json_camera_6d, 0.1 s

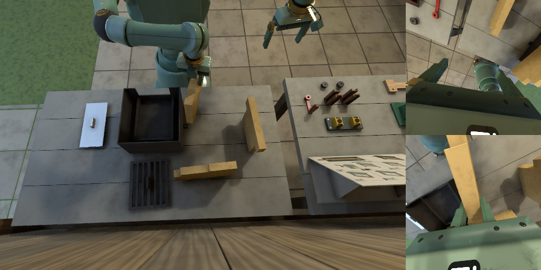R -30 -207 770, -1 35 94, 98 18 -5, 30. L 278 -329 702, 0 34 94, -98 20 -8, 110. Base. Camera 1645, 0 -35 -94
{"right": {"position": [-0.030, -0.207, 0.770], "rotation": [0.187, -0.921, 0.342, 0.982, 0.180, -0.054], "gripper": 0.030}, "left": {"position": [0.278, -0.329, 0.702], "rotation": [0.213, 0.917, -0.336, -0.977, 0.199, -0.077], "gripper": 0.110}, "base": [0.000, 0.000, 0.000]}

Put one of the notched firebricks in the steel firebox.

{"right": {"position": [-0.059, -0.212, 0.733], "rotation": [0.451, -0.834, 0.318, 0.893, 0.426, -0.149], "gripper": 0.019}, "left": {"position": [0.278, -0.329, 0.702], "rotation": [0.213, 0.917, -0.337, -0.977, 0.199, -0.076], "gripper": 0.110}, "base": [0.000, 0.000, 0.000]}
